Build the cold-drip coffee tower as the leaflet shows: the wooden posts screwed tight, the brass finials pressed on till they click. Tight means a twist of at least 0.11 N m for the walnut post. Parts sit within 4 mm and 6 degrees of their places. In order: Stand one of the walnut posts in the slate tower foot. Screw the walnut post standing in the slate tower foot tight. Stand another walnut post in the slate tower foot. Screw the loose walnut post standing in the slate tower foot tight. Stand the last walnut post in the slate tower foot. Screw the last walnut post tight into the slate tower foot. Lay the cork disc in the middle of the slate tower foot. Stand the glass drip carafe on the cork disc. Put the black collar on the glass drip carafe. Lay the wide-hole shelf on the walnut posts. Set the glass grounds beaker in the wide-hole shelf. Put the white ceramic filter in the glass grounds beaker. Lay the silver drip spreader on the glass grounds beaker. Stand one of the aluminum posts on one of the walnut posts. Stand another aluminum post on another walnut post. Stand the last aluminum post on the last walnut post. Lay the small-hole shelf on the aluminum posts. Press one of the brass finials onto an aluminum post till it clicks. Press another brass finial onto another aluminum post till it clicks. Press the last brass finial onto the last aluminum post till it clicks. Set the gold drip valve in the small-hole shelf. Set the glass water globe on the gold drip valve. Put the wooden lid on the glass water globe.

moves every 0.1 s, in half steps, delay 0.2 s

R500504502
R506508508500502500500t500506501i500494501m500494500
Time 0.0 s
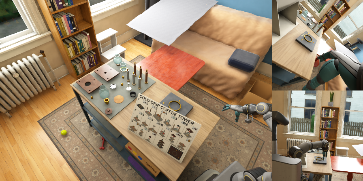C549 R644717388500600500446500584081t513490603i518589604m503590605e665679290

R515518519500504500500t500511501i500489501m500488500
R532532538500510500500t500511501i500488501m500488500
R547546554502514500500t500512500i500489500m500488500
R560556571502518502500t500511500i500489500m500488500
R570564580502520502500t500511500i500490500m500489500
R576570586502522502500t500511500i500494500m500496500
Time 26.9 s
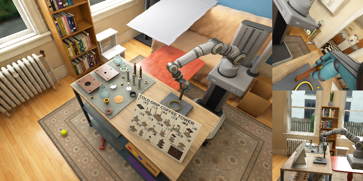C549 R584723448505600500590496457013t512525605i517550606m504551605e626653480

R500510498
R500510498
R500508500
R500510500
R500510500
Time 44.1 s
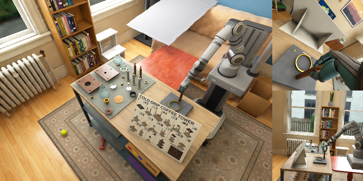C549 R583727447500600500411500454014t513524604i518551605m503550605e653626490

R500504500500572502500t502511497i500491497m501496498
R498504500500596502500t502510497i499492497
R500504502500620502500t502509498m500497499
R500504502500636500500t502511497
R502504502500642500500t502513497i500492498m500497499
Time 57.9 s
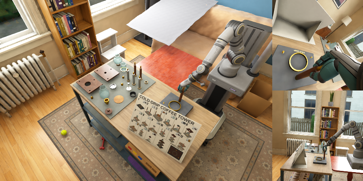C549 R582727447500600500400500506013t512522604i517549605m503547605e650628488

R504504500502638500500t502513496m500496498
R504504498502636500500
R506504498502636498500
R504504496500636498500
R504502496500636498500
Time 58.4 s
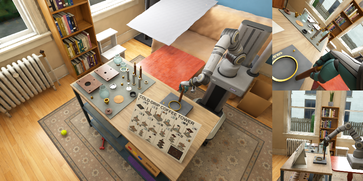C549 R583727448499600500445500584013t511523604i517548605m503548605e640637478

R504502496500636498500
R504502494500630498500
R504504494500596498500t504512498m501494498
hold
R502502496500522500500
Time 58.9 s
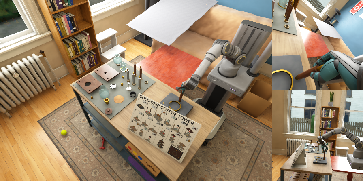C549 R583727448500600500530500595013t512524604i517550606m503548606e631652471

R500504496
Rt501511497
hold
R500502500500500500500
hold
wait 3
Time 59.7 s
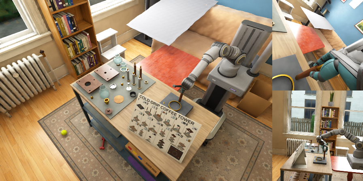C549 R583727448500600501539500592013t514524604i517550606m503548606e630653471

hold
Rt500511496i500488495
hold
Rt500508498i500492497m500496498
R498502498t500503500i499498500m500499500
R498502496t500500501i499501500m500501500
Rt500499500i499502500m500502500
Rt500498500i499502500m500502500
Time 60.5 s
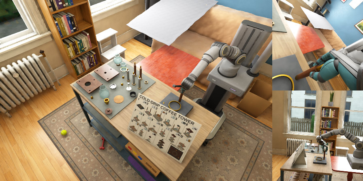C549 R583727448500600501539500592015t514523605i518551606m503549606e630653471

Rt500497500i499502500m500502500
Rt500494500i499507499m500508499
Rt500493500i500510499m501512499
Rt499496500
Rt499500500i501503500m500505500
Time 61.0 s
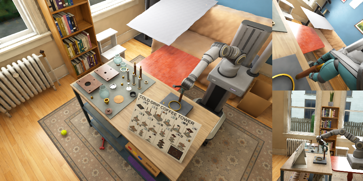C549 R583727447500600501539500592028t513517605i517558605m503557606e630653471

R500502500
Rm500499500
R500502500498490498500i500499500m500499500
R498502500498454498500
R498504502500414500500
R498502500500382500500
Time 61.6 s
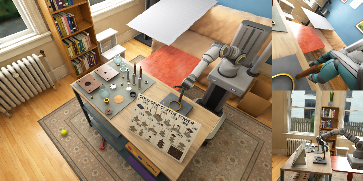C549 R583727447500600500534500594031t513517605i518561605m504561605e630653471

R500502500500368500500
R500500500500362500500
R500502500500362500500
R500502500500362500500
R500502498500362500500
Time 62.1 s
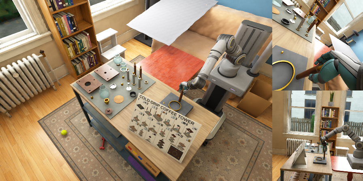C549 R583727447500600500451500587031t513517605i518561605m503561605e639638477

R500502498500362500500
R500502498500362500500
R502502498500364500500
R502502500500368500500
R502504500498382498500
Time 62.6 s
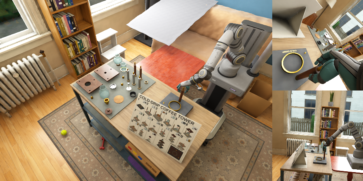C549 R583727447500600501401500510031t513517605i518561605m503561605e650628487

R500506502498396498500e486504573
R498506500498410500500
R494502500496436502500
hold
R494496498
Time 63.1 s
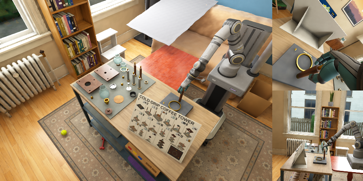C549 R584728447501600502418502442031t513517605i518561605m503561605e647629501

hold
hold
hold
R498506500500500500500
hold
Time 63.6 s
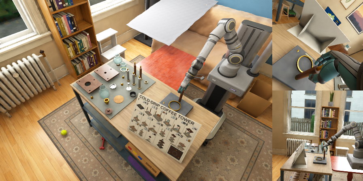C549 R583727447500600500422500438031t513517605i518561605m503561605e646631506

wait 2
Rt500502500i500498500m500498500
Rt500505500i500495500m500495500
R502504500t500505500m500495500
Rt500505500i500495500m500495500
Rt500505500i500495500m500495500
Rt500505500i500495500m500495500
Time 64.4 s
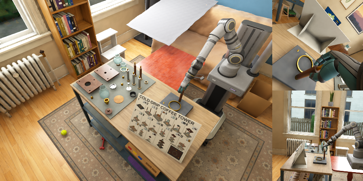C549 R583727447500600500422500438022t513522605i518556605m503556605e646631506

Rt500499500i500495500m500494500
R498504498i500494500m500494500
Ri500500499m500494500
Rt500505499i500498499m500499499
Rt501511497i499495498m500499498
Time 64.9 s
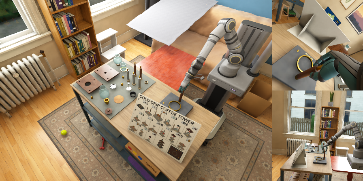C549 R583727447500600500422500438016t513521605i518551606m503549606e645631506

Rt501514497i499493498m500499498
Rt501512497m500497498
Ri500493498m500497499
Ri500492498
hold
R500504498500502500500
R500506498500520500500t501512497e518484465
R500506500500544500500i499492497
R500504498500566500500
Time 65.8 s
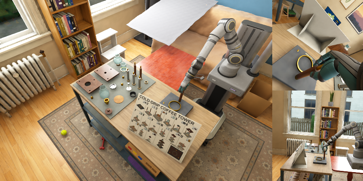C549 R583727447500600500421500439013t513524605i518551606m503549605e646630505

R498502500500586500500t502514496i499491497m501497499
R498502500500608502500
R498504500500628502500m500496498
R498504500500640502500m500496498e466524454
R500504500500646500500
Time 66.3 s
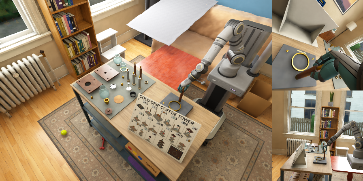C549 R583727447501600500400501493013t511524604i518550605m504549605e650627490

R500504502502646500500
R502504500502648500500t505515496
R502504500502648498500
R502502500502648498500
R502504500502646498500
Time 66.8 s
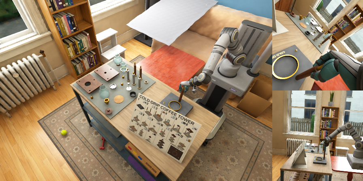C549 R583727448499600499440500580013t510524605i518550605m503549605e640637480

R502504498502646498500
R502504498500646498500
R502502498500630498500t506515496
R500502500500588498500
R500502500500546498500
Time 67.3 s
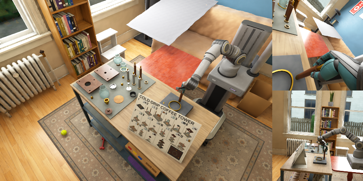C549 R583727448499600500534500594013t511525604i518551606m503549605e629653473

Ri499490496
hold
hold
Rt503512497i499491497m500496499
Rt501505499i499496499m500499500
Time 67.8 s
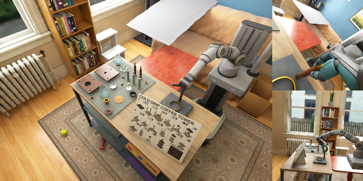C549 R583727448500600500552500585013t512525605i518551605m503549605e628656472

Rt500499500i500501500m500501500
Rt500499500i500501500
Rt500498500i500502500m500502500
Rt501498500i500502500m500502500
Rt501496500i500505500m500505500
Rt501494500i500508500m500510500
Rt500496500
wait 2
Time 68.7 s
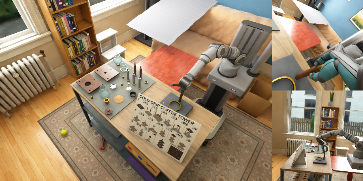C549 R583727448500600500552500585027t513519605i518559606m503558605e628656472

hold
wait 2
R500502500500498500500
R500502500500464500500
R498502500500422500500
R498502500500382500500
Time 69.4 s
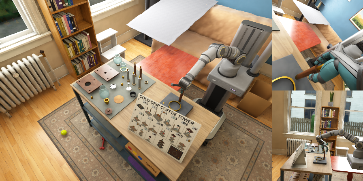C549 R583727448500600500549500587032t513518605i518562606m503562606e628656472

R498502500500362500500
R500502500500356500500
R500502500500354500500
R500500500500356500500
R500500498500356500500
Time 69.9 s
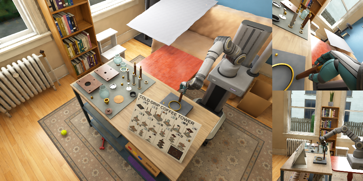C549 R583728448500600500465500593032t513518605i518562606m503562606e636641477

R500502498500356500500
R502502498500354500500
R502504500500354500500
R502504500500356500500
R502504500498370500500
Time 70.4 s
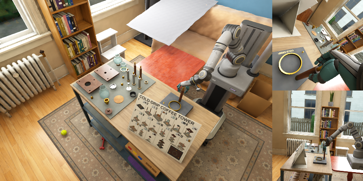C549 R583727447500600501402500521032t513518605i518562606m503562606e648629488

R502504500498388498500e503496560
R502506502498404498500
R498504500498424500500
R494500500496452502500
hold
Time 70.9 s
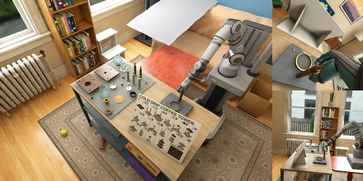C549 R584728448501600502416502446032t513518605i518562606m503562606e648629501

hold
hold
hold
hold
hold
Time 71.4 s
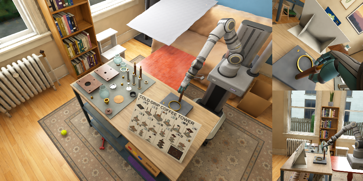C549 R583727447500600500422500438032t513518605i518562606m503562606e645631507

Rt500507500i499494500m500494500
R498504498
Rt500507500i500493500m500494500
Rt500506500i500493500m500494500
Rt500501500i500493500m500494500
Ri500493499m500494499
Ri500498499m500494499
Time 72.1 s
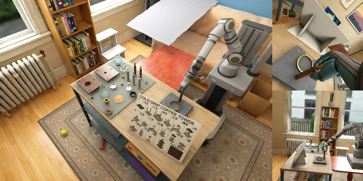C549 R583727447500600500422500438017t513523605i518553606m503554606e645631507

Rt500501499m500494500
hold
Rt500507498i500496499m501500499
Rt501513497i500492498m501499498
Rt501514497i499492498
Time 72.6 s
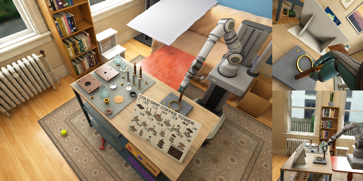C549 R583727447500600500422500438013t513524605i518551606m504548605e645631507

Rt501512497m500497498
Ri499492497
hold
Ri500491497
R500506498500510500500
R502508498502534500500
R502506498502558500500
R500502498500574500500t502512497
R498500500498596502500t503513497i499490497m500496499
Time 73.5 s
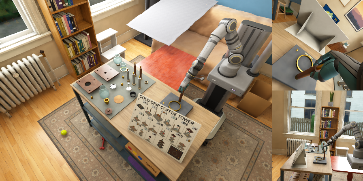C549 R583728447501600501414501448012t511524604i518551606m503548605e648628498

R498502500498616502500t504515496i499489496m500495498e500504454
R498502500500634502500
R500502500502644502500
R502502500502646500500
R502502498502648500500
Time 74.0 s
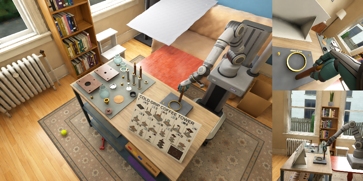C549 R583727448500600499403501522012t511524605i519550605m503547604e648629487

R502502498502648500500
R502502498502648500500
R502502498502646500500t506516495
R502502498500646500500
R502502496500646498500
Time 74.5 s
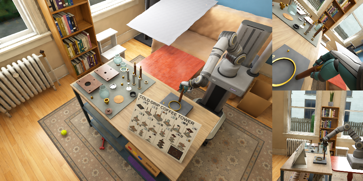C549 R583727448500600500467500594012t511524605i519550605m503548605e637641476

R502502496500644498500
R500502496500610498500
R500502498500568498500
hold
Rt503514496i498487496
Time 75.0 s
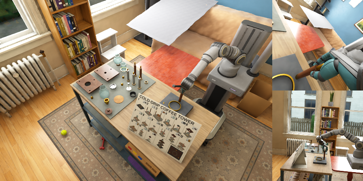C549 R584727447500600500549500587012t513525604i519551606m503548605e629655471

R498502500500502500500
hold
Rt501508498i499492497m501497499
Rt500501500i500499500m500499500
Rt500499500i501501500m500501500
Rt500499500i501501500m500502500
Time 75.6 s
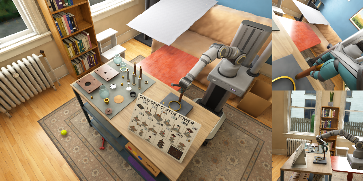C549 R583727447500600500552500585014t513524605i518553606m503549605e628656471

R500502500t500498499i500502499m500502499
R500502500t500497500i500502500m500503500
Rt500493500i499508499m500510500
Rm500511500
Rt500496500
Rt500499500i500502500m501503500
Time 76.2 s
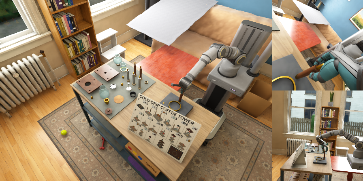C549 R583727447500600500552500585028t513518605i518560605m503558605e628656471

hold
hold
R500502500500484500500i500499500
R498502500500444500500
R498502500500400500500
R498502502500370500500
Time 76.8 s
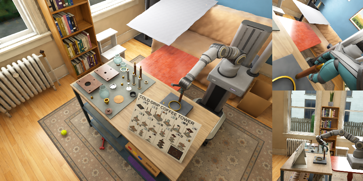C549 R583727447500600500549500587031t513517605i518561605m504561605e629655471

R500502502500358500500
R500502500500356500500
R500500500500356500500
R500500500500356500500
R500502500500354500500
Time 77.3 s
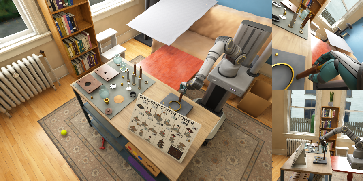C549 R583728447500600500465500594031t513517605i518561605m504561605e638639477

R500502498500354500500
R500504498500354500500
R502502500500356500500
R502504500500362500500
R502504500498378500500
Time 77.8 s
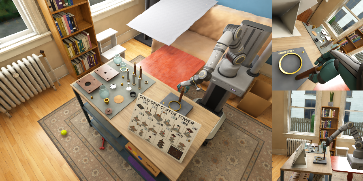C549 R583727447500600500402500521031t513517605i518561605m504561605e649628487

R502506500498394498500e484508579
R498506500498412500500
R494500500496440502500
R492498500496466502500
hold
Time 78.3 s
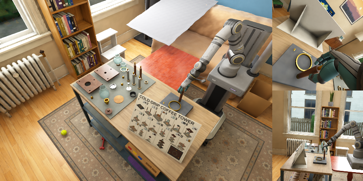C549 R584728447501600502416502445031t513517605i518561605m504561605e647629502

R498502498
hold
hold
hold
Rt500505500i500495500m500496500
